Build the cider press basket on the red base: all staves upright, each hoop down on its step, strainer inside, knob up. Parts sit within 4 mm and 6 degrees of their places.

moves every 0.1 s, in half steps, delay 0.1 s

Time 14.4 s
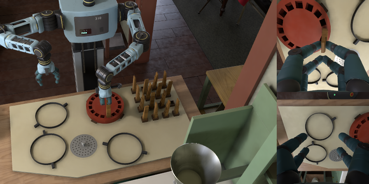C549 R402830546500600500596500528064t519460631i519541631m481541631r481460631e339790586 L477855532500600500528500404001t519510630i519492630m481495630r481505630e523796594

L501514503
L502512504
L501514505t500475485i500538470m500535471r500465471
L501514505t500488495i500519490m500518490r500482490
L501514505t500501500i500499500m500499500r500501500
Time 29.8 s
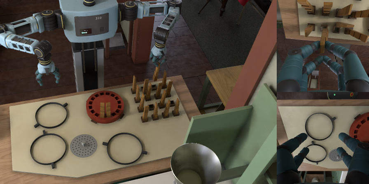C549 R403830547500600500596500528064t519460631i519540631m481541631r481460631e339790586 L551839602500600499407500463001t519508630i519491631m481495630r481505630e574794675

L445388463503478499500e509472410
L417418444503478499500e505464385
L397452427501476498500e495458367
L384478420501476498500
L381494418500476500500
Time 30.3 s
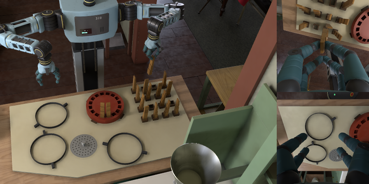C549 R403830546500600500596500528064t519460631i519541631m481541631r481460631e339790586 L537821592501600501414501449001t519508630i519491631m481495630r481505630e575788657

L379504417500478500500
L380514420499478502500
L381524423499478502500
L381538425497476501500e436490388
L384550429497476501500
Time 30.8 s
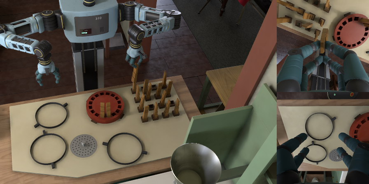C549 R402830546500600500596500528064t519460631i519540631m481541631r481460631e339790586 L513823575501600502424502436001t519508630i519491631m481495630r481505630e567783629

L386562430497476501500
L388568434497476501500
L390570435499478502500
L391572436499478502500
L391572436497478501500
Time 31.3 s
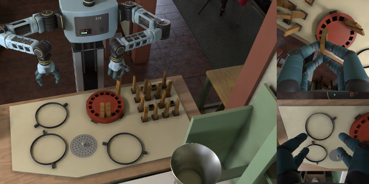C549 R402830546500600500596500528064t519460631i519541631m481541631r481460631e339790586 L490835561502600503435503424001t519508630i519491631m481495630r481505630e551784609

L392570434497476501500
L396564429497478501500
L405554425497478501500
L424540428496484502500
L445524435496490502500i500541465
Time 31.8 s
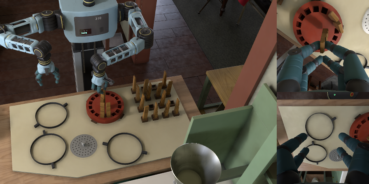C549 R402830546500600500596500528064t519460631i519541631m481541631r481460631e339790586 L468848546502600503448504415001t519508630i519491631m481495630r481505630e528790595

L467520453
L482518468
L493516484497498501500
hold
hold
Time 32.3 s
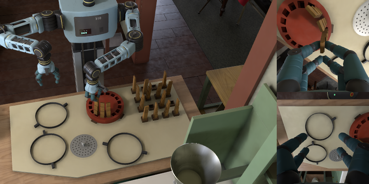C549 R402830546500600500596500528064t519460631i519541631m481541631r481460631e339790586 L462852538501600503451503413001t519508630i519491631m481495630r481505630e515793592

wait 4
L502498504
L504498505
hold
Lt500473483
hold
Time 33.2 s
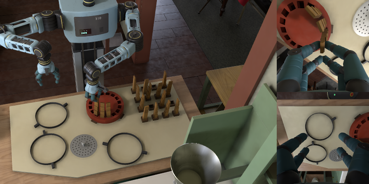C549 R402830546500600500596500528064t519460631i519541631m481541631r481460631e339790586 L462852538501600502451502413001t519508630i519491631m481495630r481505630e515793592

hold
L502500501
L503502499503500499500
L503506499
L502510501
L501512503
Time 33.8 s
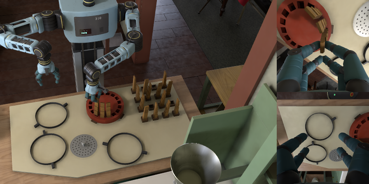C549 R402830546500600500596500528064t519460631i519540631m481541631r481460631e339790586 L462853537501600503451504413001t519508630i519491631m481495630r481505630e514794592

L502514504
L502514504
L502514504
L502514504
L501514503
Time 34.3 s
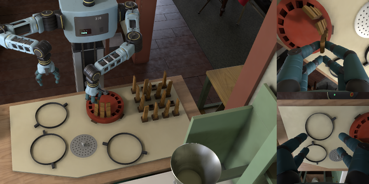C549 R402830546500600500596500528064t519460631i519540631m481541631r481460631e339790586 L462856537501600503451504413001t519508630i519491631m481495630r481505630e513795592

L502514504t500475485i500539469m500534472r500466472
L502512504t500488495i500520489m500518490r500482490
L502512504t500501500i500499500m500499500r500501500
L502510504t500503500i500497500m500497500r500503500
Lt500504500i500496500m500496500r500504500
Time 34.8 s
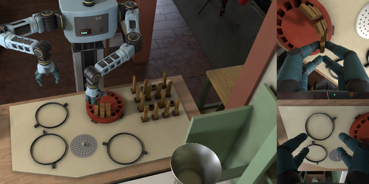C549 R402830546500600500596500528064t519460631i519541631m481541631r481460631e339790586 L462859537501600503451504413005t519510631i519489631m481494630r481506630e513797592

hold
hold
Lt500501500m500496500r500505500
Lt500501500i500499500m500495501r500505501
L501496503t500506500i500495500m500491501r500509501
L502476504
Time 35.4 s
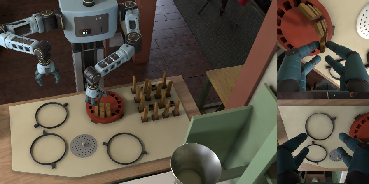C549 R402830546500600500596500528064t519460631i519540631m481541631r481460631e339790586 L462860537501600503451504413012t519514630i519486631m481488630r481513630e513797592

L506454506500502500500
L536440514500514500500
L570442523500526500500
L603460533500536500500t500500501
L624478538499540502500
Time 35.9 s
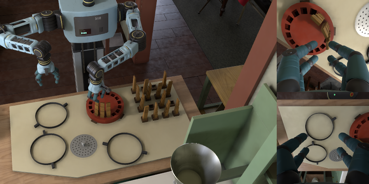C549 R402830546500600500596500528064t519460631i519540631m481540631r481460631e339790586 L468851539502600503444503417022t519519631i519481631m481481631r481519631e519793593

L633492542499542502500
L637498544499544502500
L636498545500544500500
L636500545500542500500
L637500544500542500500
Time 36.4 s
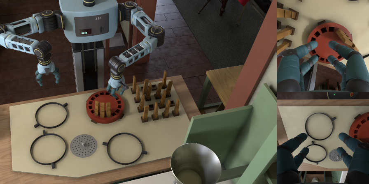C549 R402830546500600500596500528064t519460631i519540631m481541631r481460631e339790586 L495849547501600501422501437022t519519631i519481631m481481631r481519631e543792602

L638500542500542500500e585496580
L638504542499542502500
L631510542499542502500
L607524535500536500500
L577534527500528500500
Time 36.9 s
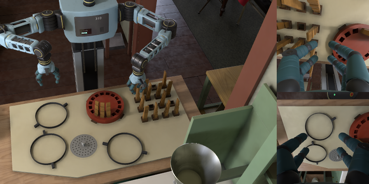C549 R402830546500600500596500528064t519460631i519540631m481540631r481460631e339790586 L523850555500600499407500463022t519519631i519481631m481481631r481519631e561792619

L542530515501518498500
hold
hold
L501500503500500500500
hold
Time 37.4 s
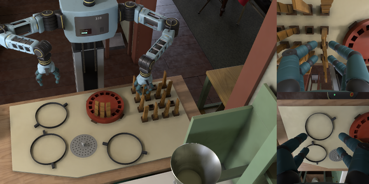C549 R402830546500600500596500528064t519460631i519541631m481541631r481460631e339790586 L530855557500600500404500473022t519519631i519481631m481481631r481519631e565794625

hold
L498512503500494500500t500494500i500505500m500505500r500495500
L496526502500488500500
L495536501500486500500t500494500m500505500r500495500
L496538502500488500500t500494500i500505500m500505500r500495500
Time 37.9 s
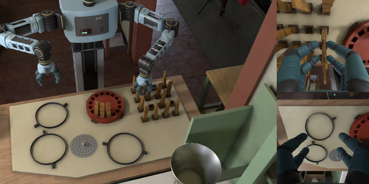C549 R402830546500600500596500528064t519460631i519541631m481541631r481460631e339790586 L530857557500600500405500469013t519514632i519485631m481485631r481515631e565794625

L498532503500492500500t500494500i500505500m500505500r500495500
L500524504t500494499i500505500m500505500r500495500
Lt500499499i500501500m500505500r500495500
Li500500499m500505500r500495500
Li500500499m500505500r500495500
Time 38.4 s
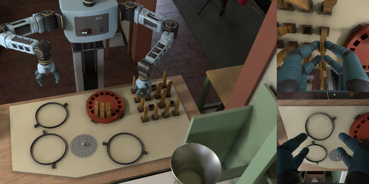C549 R402830546500600500596500528064t519460631i519540631m481541631r481460631e339790586 L529862557500600500407500465006t519509631i519487632m481491631r481509631e565797624

Lt500488495i500519492m500515492r500485492
Lt500477488i500534480m500530479r500470479
L499496502t500470480i500543466m500539465r500461465
L499480502
L496458502m500537467r500463467
